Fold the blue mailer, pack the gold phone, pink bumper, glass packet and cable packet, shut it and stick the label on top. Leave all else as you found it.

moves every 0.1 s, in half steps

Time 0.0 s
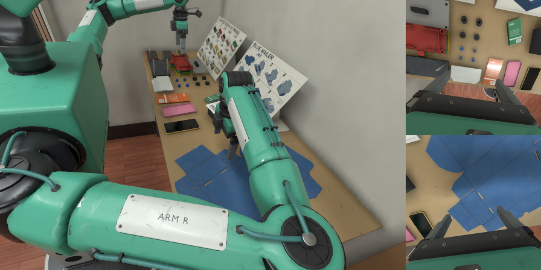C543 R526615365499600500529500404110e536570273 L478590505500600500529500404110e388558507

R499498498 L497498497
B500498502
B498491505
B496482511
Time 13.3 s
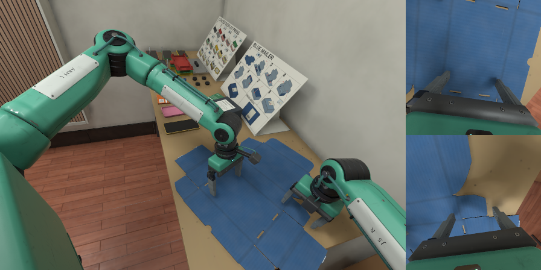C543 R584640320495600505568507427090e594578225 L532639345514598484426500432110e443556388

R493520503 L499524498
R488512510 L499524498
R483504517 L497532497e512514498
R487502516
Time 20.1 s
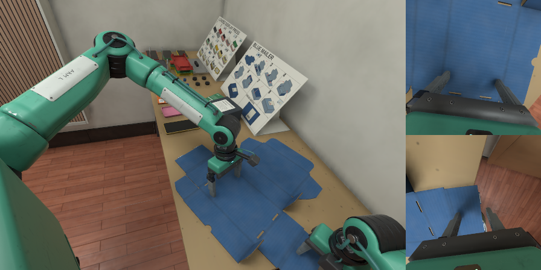C543 R583643288495600505569507428060e595578194 L532641345515598485426501432110e444556388

hold
hold
R490502510500502500500
R483500517
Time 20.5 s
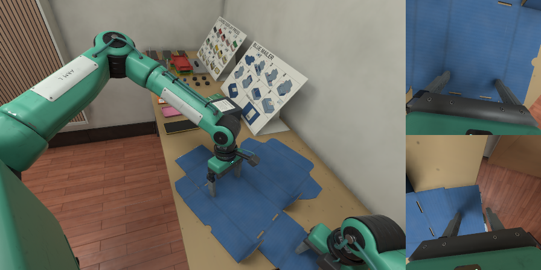C543 R582643289495600506568508427059e595578194 L532641345515598485426501432110e444556388

R484498515
R493492508
R495482507501500502500
R493474508503500503500
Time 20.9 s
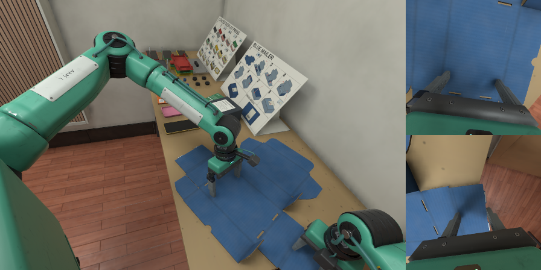C543 R580641290495600505568507427062e595578196 L532641345515598485426501432110e444556388

R492466509507500505500
R487458513509500508500
R478450523512498511500
R470446532514498514500
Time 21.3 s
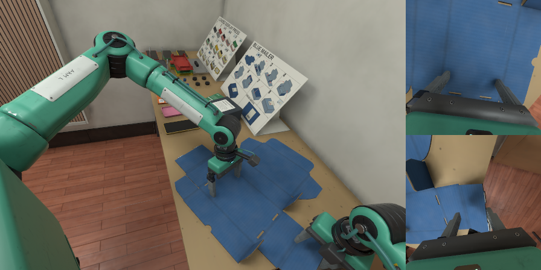C543 R578632292490599511568515428062e595576195 L532641345515598485426501432110e444556388

R458452544514500514500
R450466553513500513511e504494533
R449480557e504494546
R449490557504500502524e503494557
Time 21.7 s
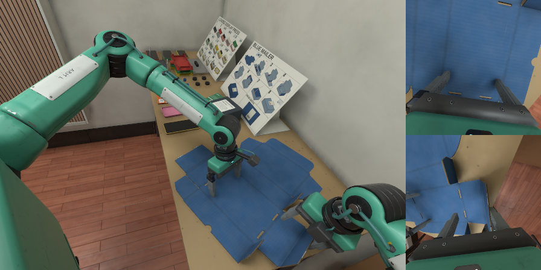C543 R569625302484597517566524429084e595574201 L532641345515598485426501432110e444556388

R446500557499500498500e500496572
R447508556497500497517e498498574
R454524551493500495500e495502573
R458534544492500493504
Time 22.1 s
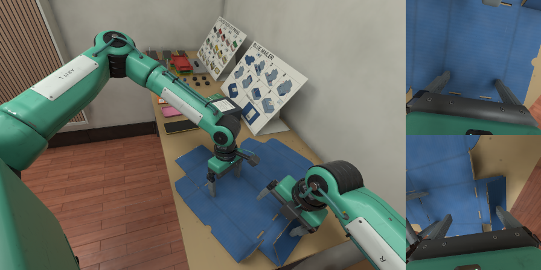C543 R559628313487598513567519428110e595573215 L532641345515598485426501432110e444556388

R468544534491500492500
R478542523494500492500
R500518500496500495500
R521494478496500498500
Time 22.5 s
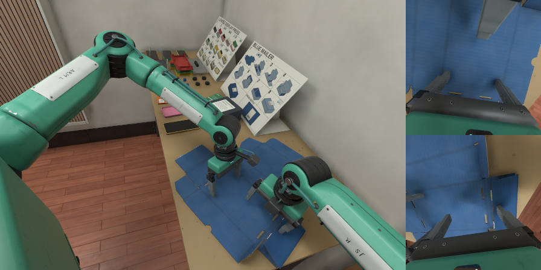C543 R557634315492599509568512428110e594575225 L532641345515598485426501432110e444556388

R540488460496500498500
R545500453497500497500
R545514453496500495500
R538524461495500497500
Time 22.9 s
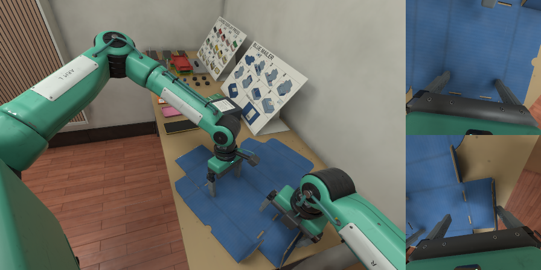C543 R565635306494600506568508427110e595574215 L532641345515598485426501432110e444556388

R524530478496500498500
R509532492
R500532500497500497500
R498528504
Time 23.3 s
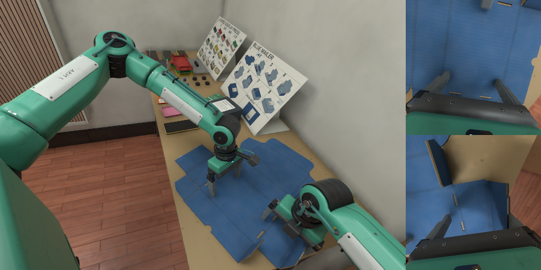C543 R567641304496600504569506427110e595577213 L532641345515598485426501432110e444556388

R490518510e498500520
R485508517
R481502521
R482500519
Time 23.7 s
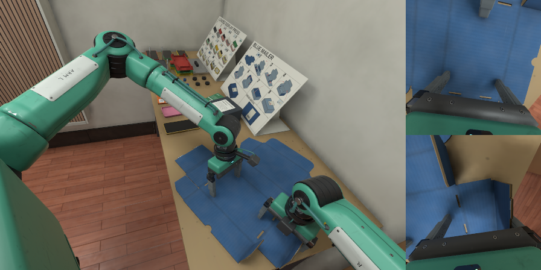C543 R565643306497600503568504427110e595577217 L532641345515598485426501432110e444556388

R484492518504500505500
R483482517507500505500
R483474517509498508500
R481470518512498511500
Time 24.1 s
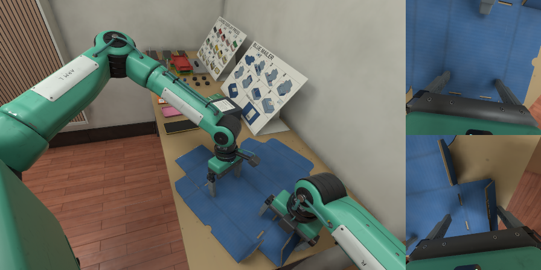C543 R565639307496600504568506427110e595576217 L532641345514598486426501432110e444556388

R481464518518498516500
R481460521525498521500
R479458522530500524500
R476458525534500526500
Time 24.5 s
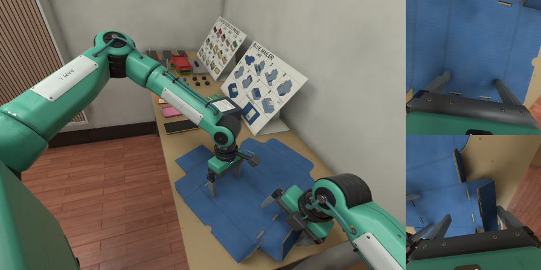C543 R563630308484597518566524429110e595575211 L532641345514598486426501432110e444556388

R475462526536500528500
R476464525537500527500
R481466521536502525500
R487468516529502520500
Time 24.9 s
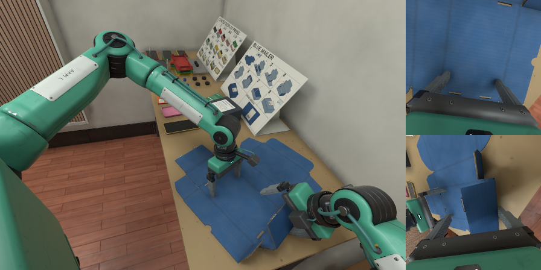C543 R559623313469586540559550437110e595580202 L532641345515598485426501432110e444556388

R502476499506500508500
R517482483484498493500e502470509
R521478478471496483500
R517472483467496478491
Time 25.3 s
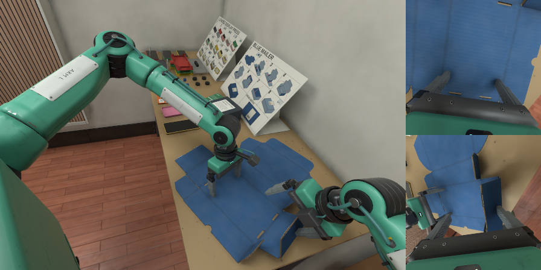C543 R562618309474592529563539433110e595576202 L532641345515598485426501432110e444556388

R508468494467498475500
R497468505467500472486
R479478525471500474500
R466494543477500478495
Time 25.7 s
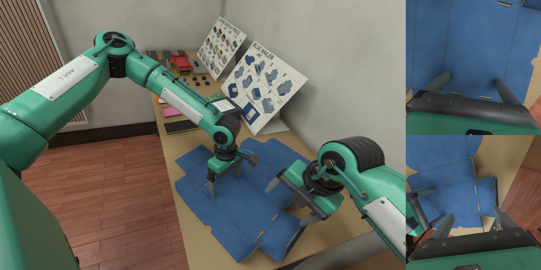C543 R560613312491599509568512428090e594566217 L532641345515598485426501432110e444556388

R456526557481500482500
R454556561486500486500
R461588550491500492500e481526578
R474602534497500497500e488542549
